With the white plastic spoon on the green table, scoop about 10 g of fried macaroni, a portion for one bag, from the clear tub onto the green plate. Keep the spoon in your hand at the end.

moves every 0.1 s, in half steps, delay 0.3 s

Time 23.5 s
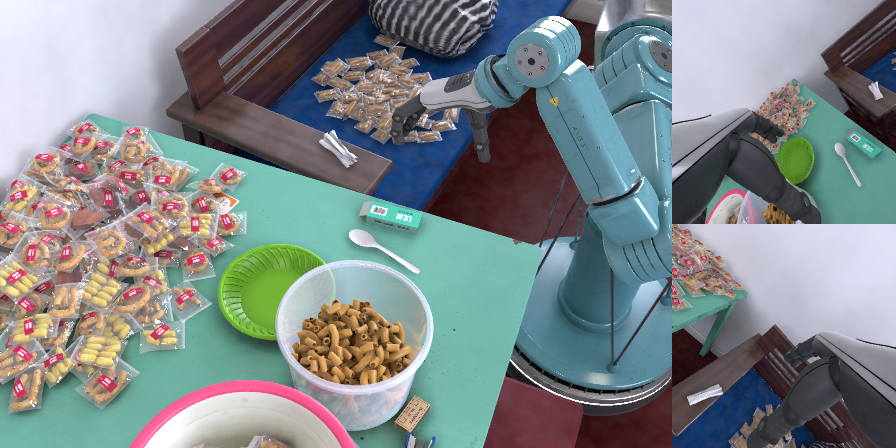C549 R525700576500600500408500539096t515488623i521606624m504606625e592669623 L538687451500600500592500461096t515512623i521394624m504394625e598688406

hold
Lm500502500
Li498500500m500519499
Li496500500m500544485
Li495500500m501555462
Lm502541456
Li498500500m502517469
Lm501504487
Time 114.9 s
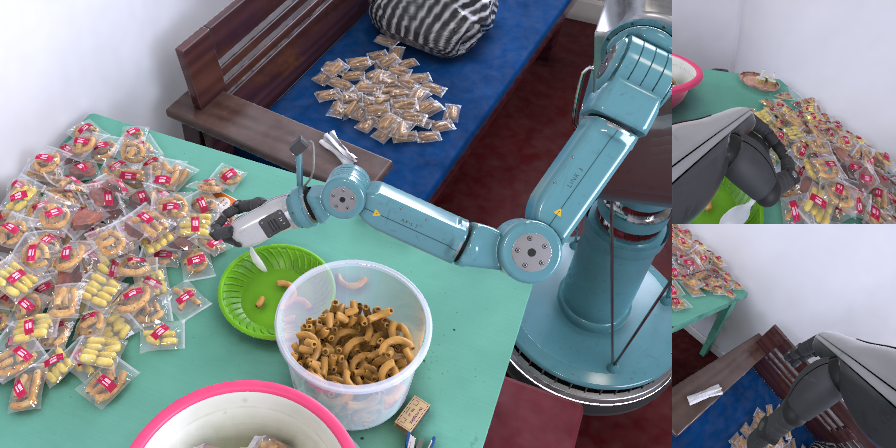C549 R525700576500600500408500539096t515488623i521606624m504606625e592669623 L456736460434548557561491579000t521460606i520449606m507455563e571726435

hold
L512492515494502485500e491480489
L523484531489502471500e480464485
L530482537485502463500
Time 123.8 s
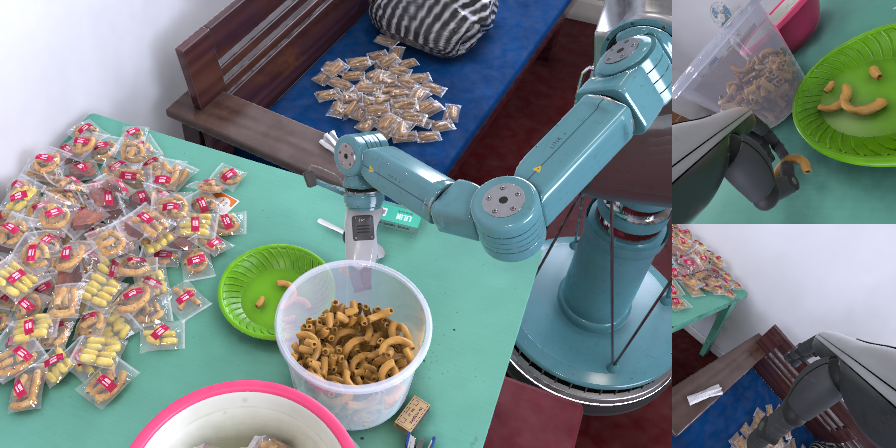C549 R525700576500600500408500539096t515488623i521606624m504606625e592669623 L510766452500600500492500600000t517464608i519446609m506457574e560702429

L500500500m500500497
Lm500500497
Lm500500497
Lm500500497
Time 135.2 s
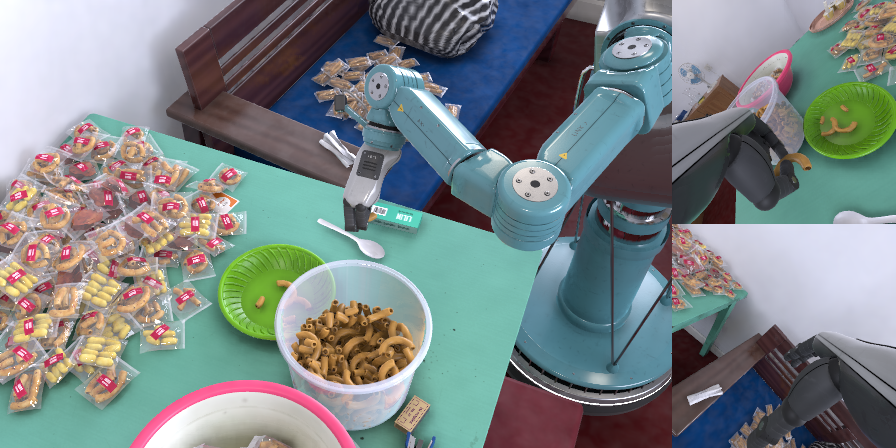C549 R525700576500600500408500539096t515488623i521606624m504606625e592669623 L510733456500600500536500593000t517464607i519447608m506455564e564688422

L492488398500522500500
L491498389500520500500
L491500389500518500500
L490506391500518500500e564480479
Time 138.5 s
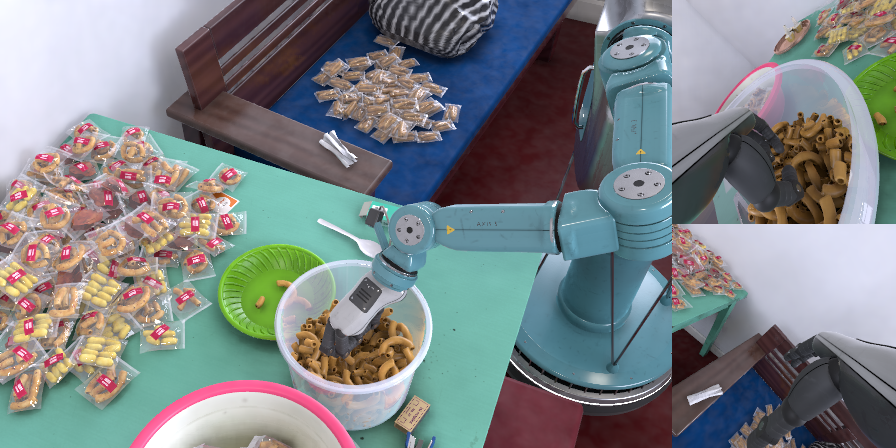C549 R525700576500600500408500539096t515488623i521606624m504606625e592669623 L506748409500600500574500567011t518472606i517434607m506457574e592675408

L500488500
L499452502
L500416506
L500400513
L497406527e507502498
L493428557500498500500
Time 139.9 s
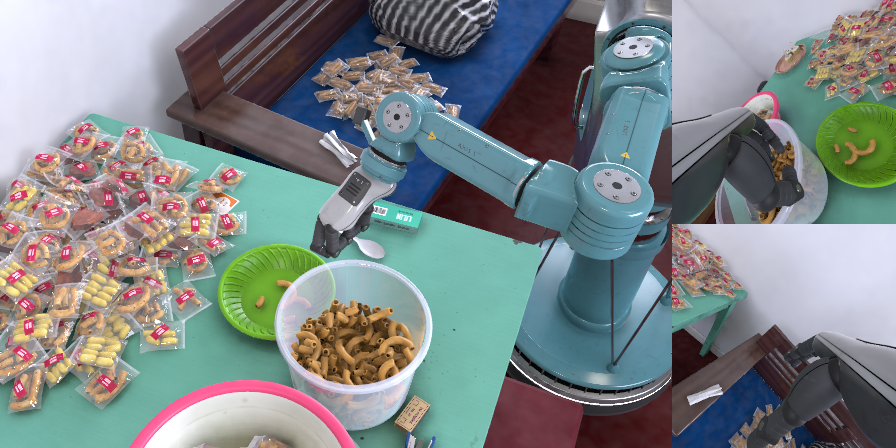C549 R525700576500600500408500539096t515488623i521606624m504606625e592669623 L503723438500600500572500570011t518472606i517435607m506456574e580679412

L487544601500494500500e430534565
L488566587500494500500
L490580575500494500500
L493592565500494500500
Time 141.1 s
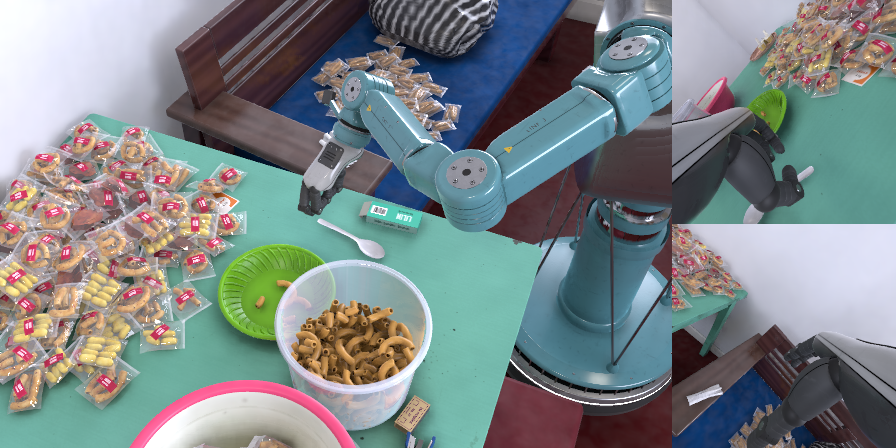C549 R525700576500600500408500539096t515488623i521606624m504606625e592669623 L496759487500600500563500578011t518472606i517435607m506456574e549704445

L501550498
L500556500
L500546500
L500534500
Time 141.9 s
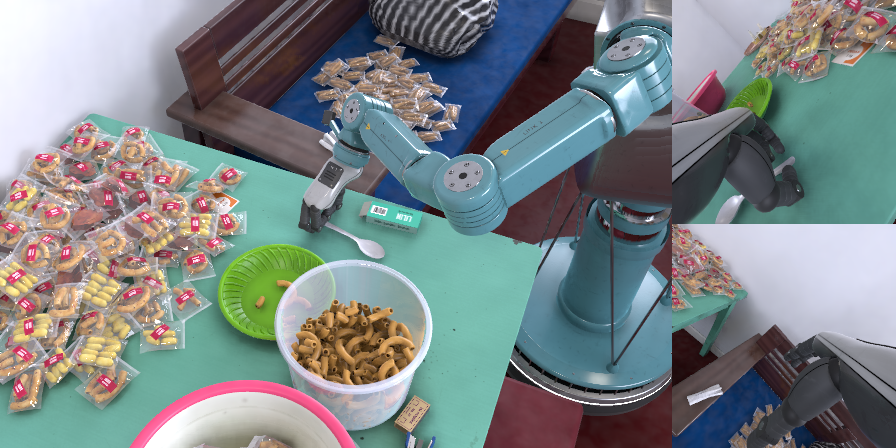C549 R525700576500600500408500539096t515488623i521606624m504606625e592669623 L496770487500600500563500578011t518472606i517435607m506456574e550708446

hold
Li500499501
Lt500495500i500504501
L500504500
L502502501
Li500504500
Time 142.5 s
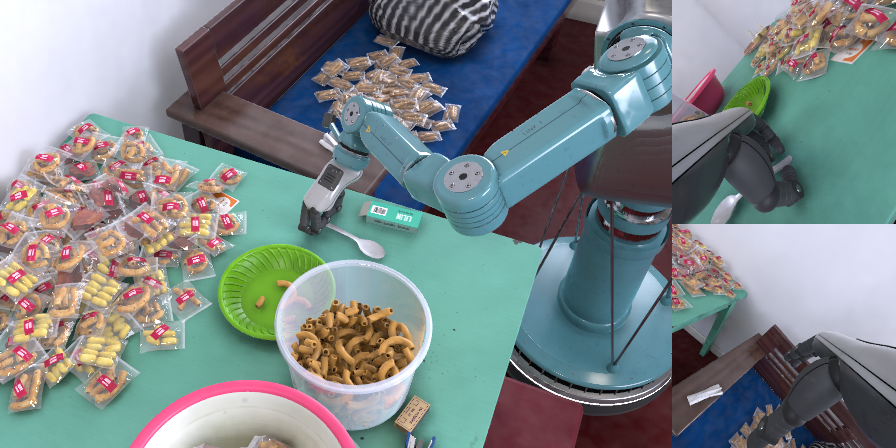C549 R526700576500600500408500539096t515488623i521606624m504606625e592669623 L495771487500600500563500578011t518472606i518435607m506456574e550709446

Lt500499500i500504500
Lt500498500i500504500
Lt500498500i500504500
Lt500497500i500504500
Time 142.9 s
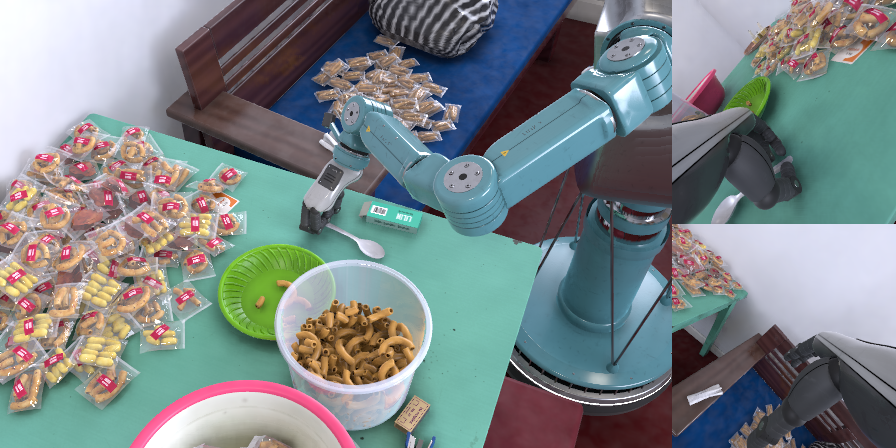C549 R525700576500600500408500539096t515488623i521606624m504606625e592669623 L495771487500600500563500578004t518467606i518439607m506456574e550709446

Lt500497500i500504501
Lt500499500i500499501
L500500500t500500499i500501499
L500494500t501499498i501503498m500500497
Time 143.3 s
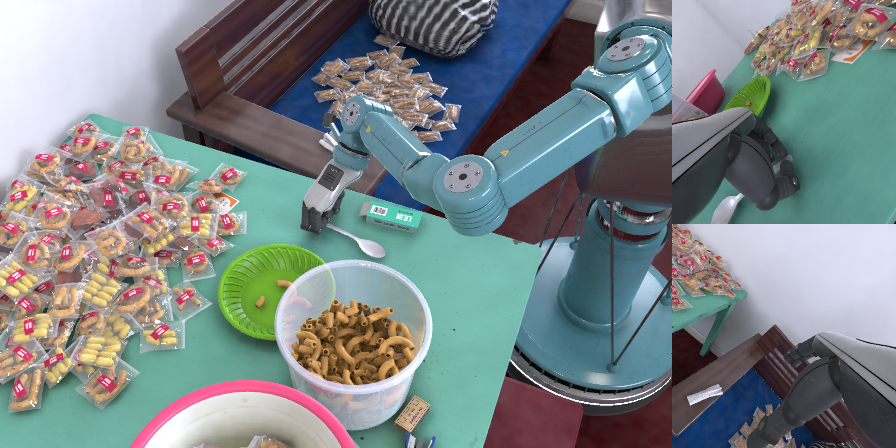C549 R525700576500600500408500539096t515488623i521606624m504606625e592669623 L495771487500600500563500578000t517464606i519443607m506456574e550709446

L500484500
L500478500t500497499m500500497
L500468500m500500497
L500452500m500500497
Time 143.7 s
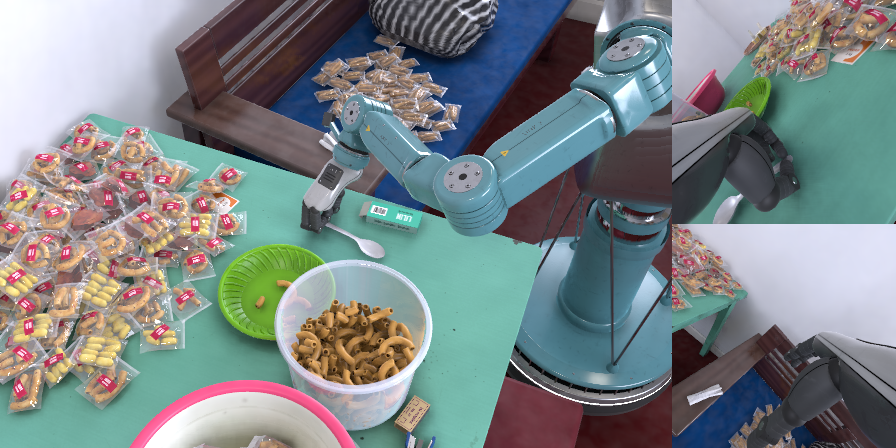C549 R525700576500600500408500539096t515488623i521606624m504606625e592669623 L495770487500600500563500578000t518465606i519444607m506456572e550708446

L500438500i500503499m500500497
L502434501e494470492
L500448500
L500476500
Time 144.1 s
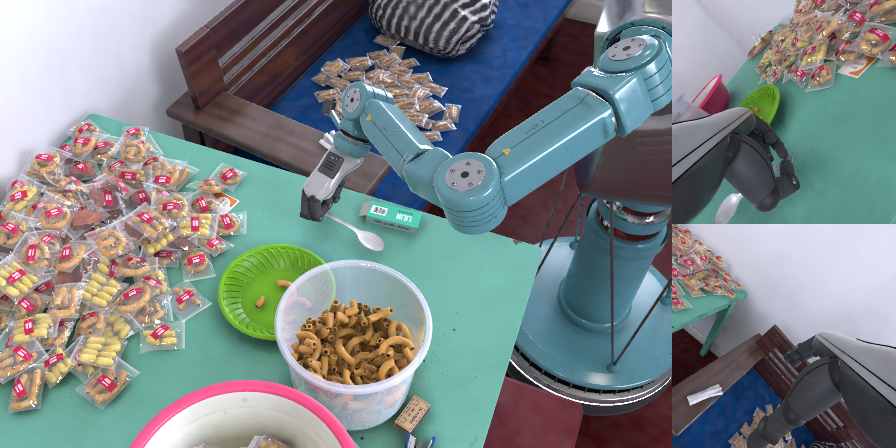C549 R525700576500600500408500539096t515488623i521606624m504606625e592669623 L496762487500600500563500578000t518464606i519444607m507456569e549706445

L500496500
hold
hold
L502454488511510506500m500500501
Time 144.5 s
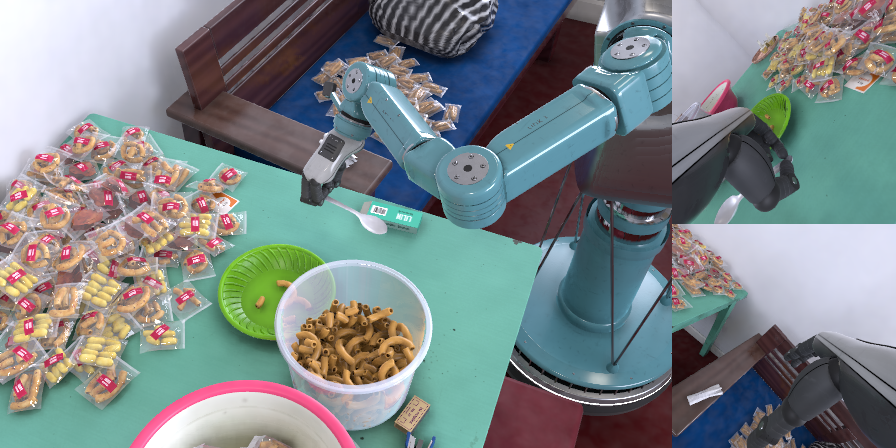C549 R525700576500600500408500539096t515488623i521606624m504606625e592669623 L496754487500600500563500578000t517464606i519444608m507456567e549702444

L505410474520520509500
L508388463523524512500m500500502
L510390463523524512500
L509394461523526512500
L508398456526526511500
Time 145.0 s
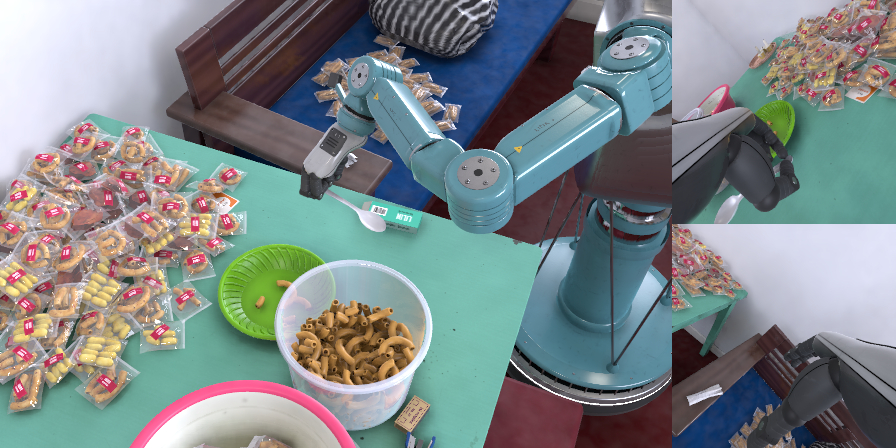C549 R525700576500600500408500539096t515488623i521606624m504606625e592669623 L496748486498600505566498575000t517464606i519444608m507456568e552697437

L510412451526526511500
L508428444526526511500
L508444437525526513500
L508456433527526513500
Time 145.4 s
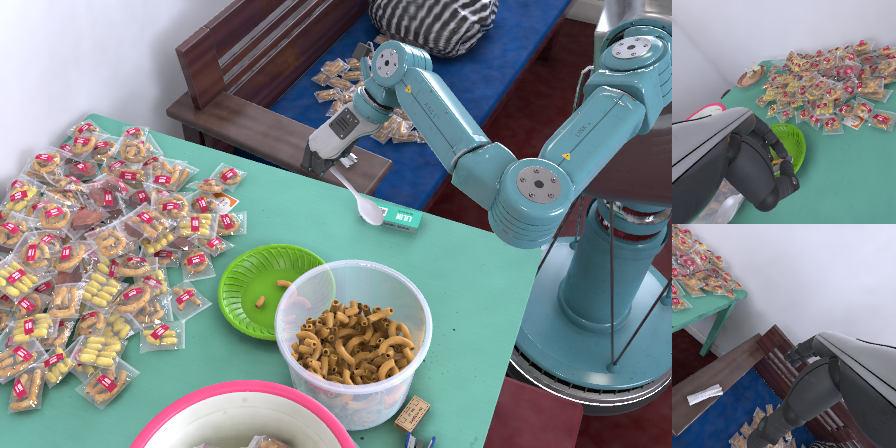C549 R525700576500600500408500539096t515488623i521606624m504606625e592669623 L498722477491596525581493558000t517464606i519444608m507456569e565686421

L507466429527526513500e593468468
L504474425528526511500
L504484419527526513500
L507496416527526513500
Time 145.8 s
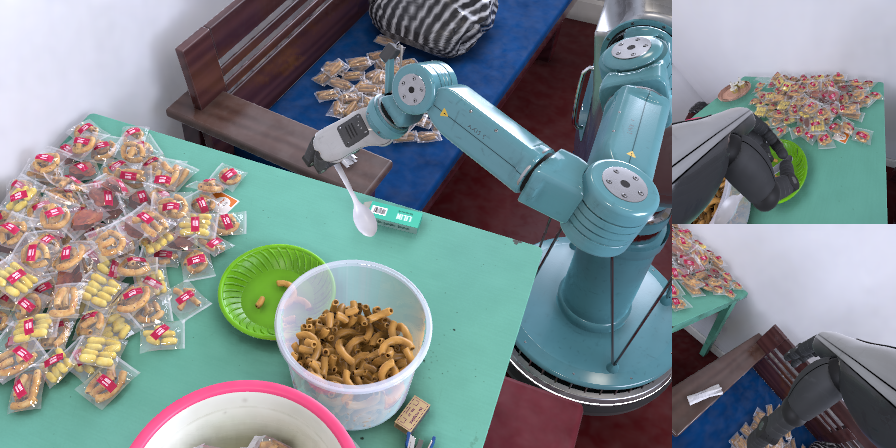C549 R525700576500600500408500539096t515488623i521606624m504606625e592669623 L500709466489589544591491540000t517464606i519445608m507456569e585675410

L510518415525524513500
L511542417521522511500
L510566432516516510500
L511580449511510506500
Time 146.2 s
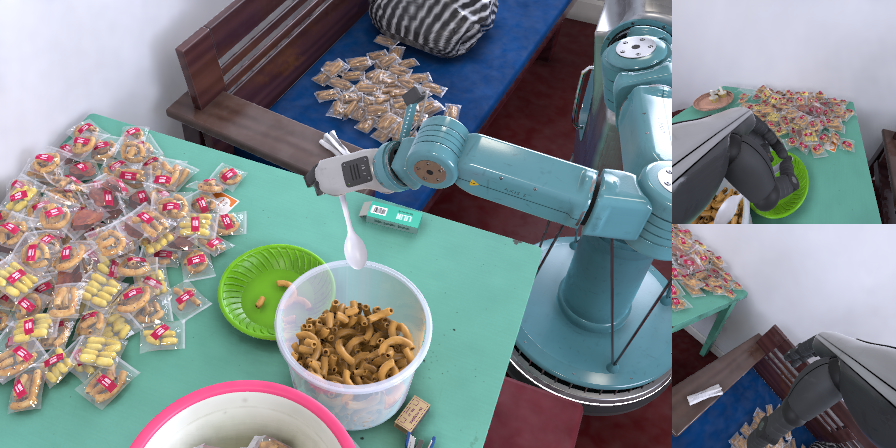C549 R525700576500600500408500539096t515488623i521606624m504606625e592669623 L501705450491578562598494521000t517464606i519445608m507456569e599673406

L508576463503506503500
L506564468
L505554472496502501500
L503548473492502499500
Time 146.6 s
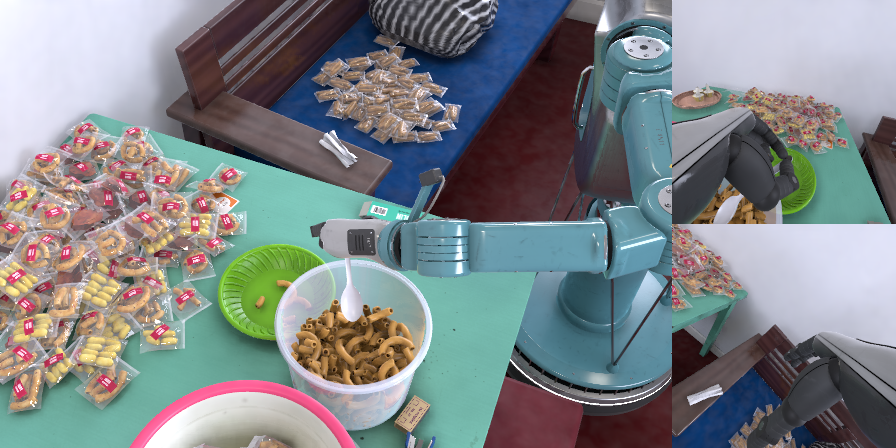C549 R525700576500600500408500539096t515488623i521606624m504606625e592669623 L503717435494569573600499509000t517464606i519445608m507456569e602680405

L501544479488500498500
L501542485482500498500
L502542488475500498500
L501540490471500499500
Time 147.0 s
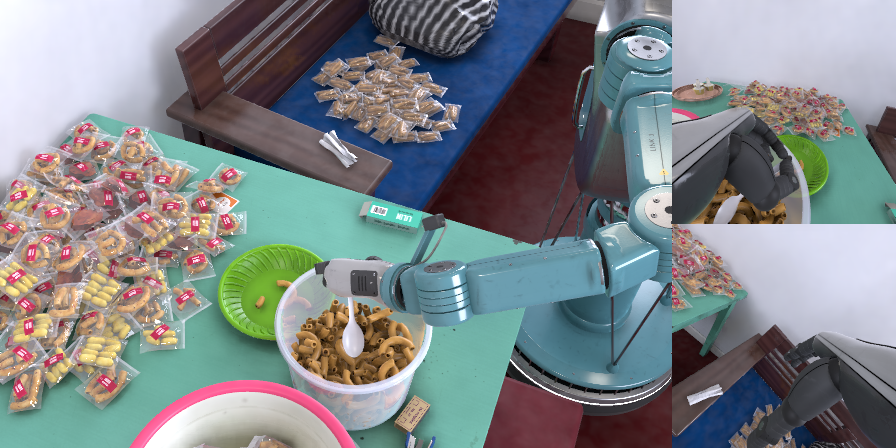C549 R525700576500600500408500539096t515488623i521606624m504606625e592669623 L505729429495570571600500507000t517464606i519445608m507456569e601683406

L501536490469500498500
L501532492465500497500
L500526494463500498500
L499522496463500498500e493480502
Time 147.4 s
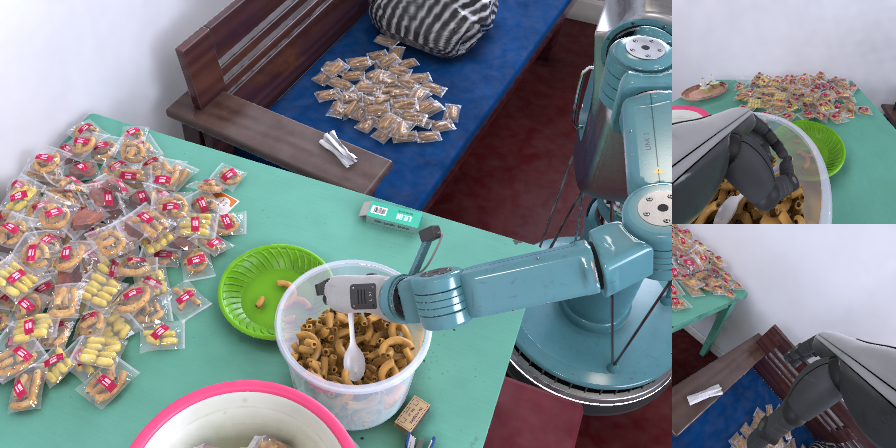C549 R525700576500600500408500539096t515488623i521606624m504606625e592669623 L505738426496581559600500507000t517464606i519445608m507456569e600682406

L501514496465500499500e493482502
L501508498467500497500i501503498m500500501
L500500500471500499500
L499494502473500499500
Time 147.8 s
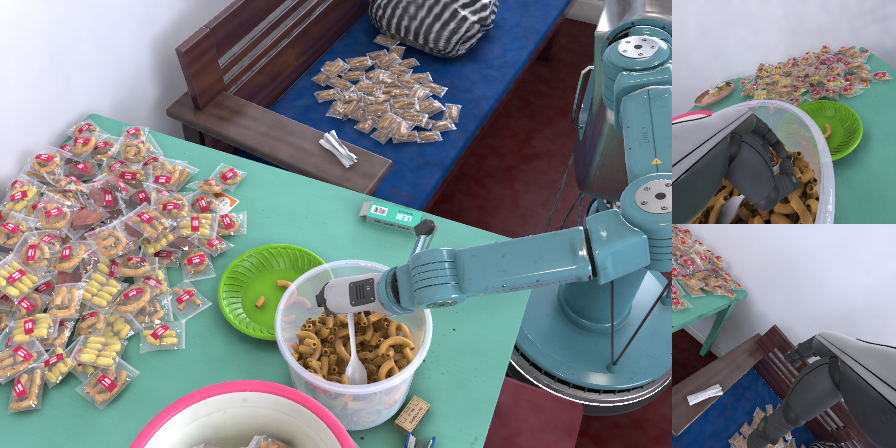C549 R525700576500600500408500539096t515488623i521606624m504606625e592669623 L505745423498593536600499507000t517463606i519445608m507456569e598677406

L499484502477500499500
L499476502482500498500
L499462508
L501452517500500500500
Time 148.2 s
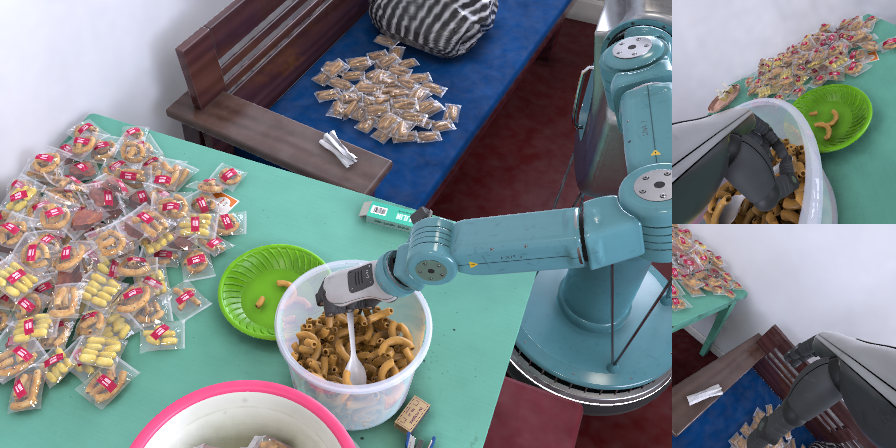C549 R525700576500600500408500539096t515488623i521606624m504606625e592669623 L505745423499599515600500507000t518463606i519445607m507456570e597674407

L499444527508500501500
L497442533513500500500
L495454539504502499500
L497470541492502499500
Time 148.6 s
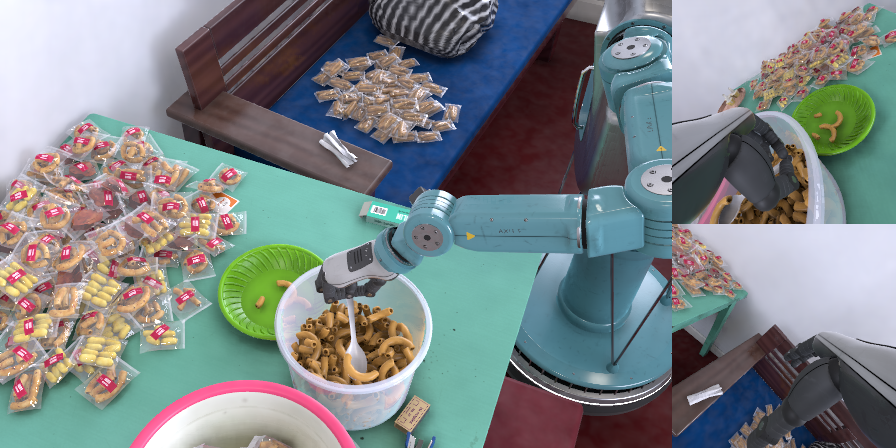C549 R525700576500600500408500539096t515488623i521606624m504606625e592669623 L505738424500600508600500507000t518463606i519445607m507456570e598672407

L498482544482500498500
L497486539479500499500
L498492525487500500500
hold
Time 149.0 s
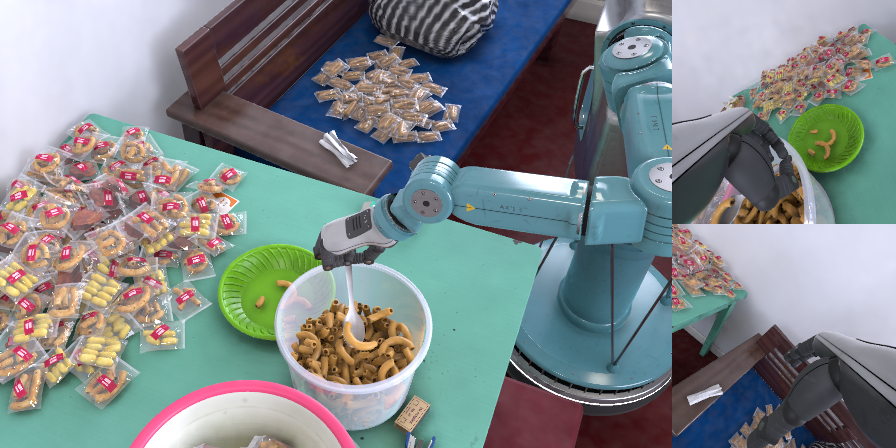C549 R525700576500600500408500539096t515488623i521606624m504606625e592669623 L504728432500600510600500507000t517463606i519445607m507456570e598671407

hold
hold
hold
hold
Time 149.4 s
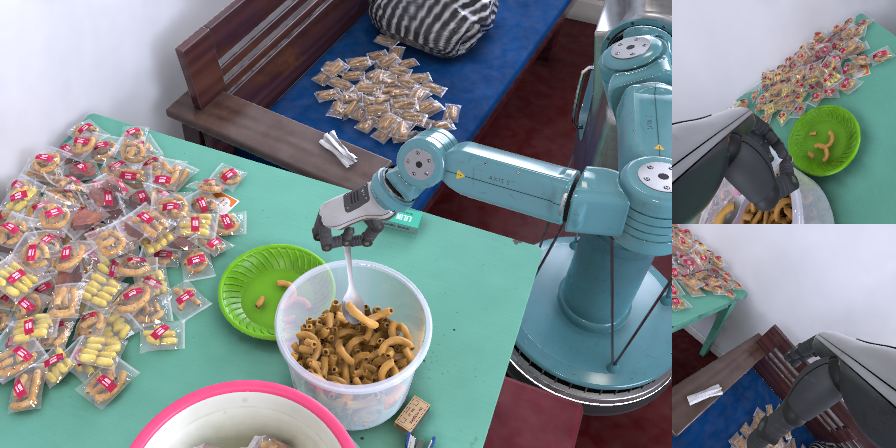C549 R525700576500600500408500539096t515488623i521606624m504606625e592669623 L504726437500600500600500507000t517463606i519445607m507456570e595672407

Lt501497499
hold
hold
hold
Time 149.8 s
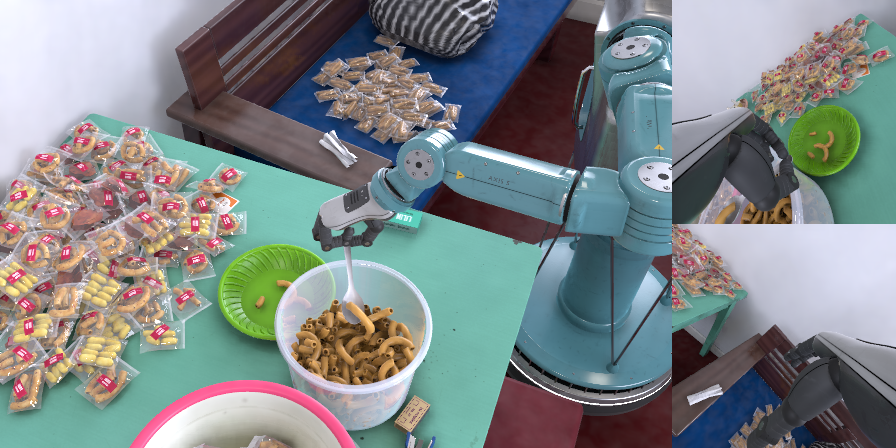C549 R525700576500600500408500539096t515488623i521606624m504606625e592669623 L504727437500600500600500507000t517463606i519445607m507456570e595672407

hold
hold
L497498501
L484492516496496499500
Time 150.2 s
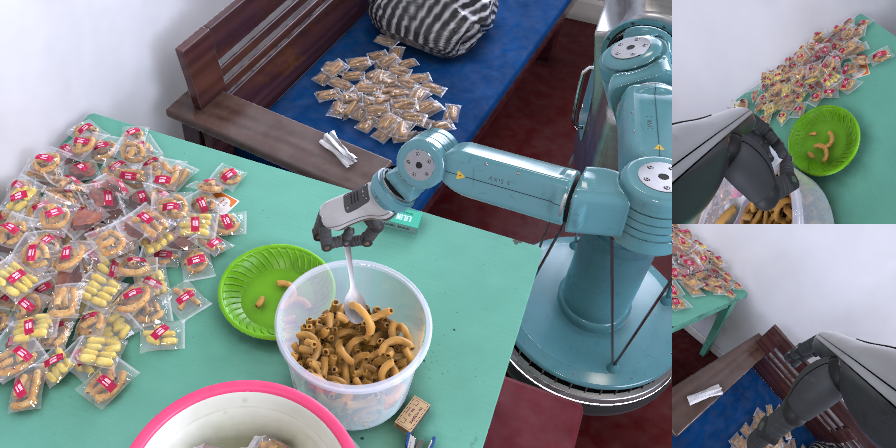C549 R525700576500600500408500539096t515488623i521606624m504606625e592669623 L504727437500600500600500507000t518463606i519445607m507456570e595672407

L471486530491494495500
L462486538489494494500
L462486538489494494500
L459486539491492495500
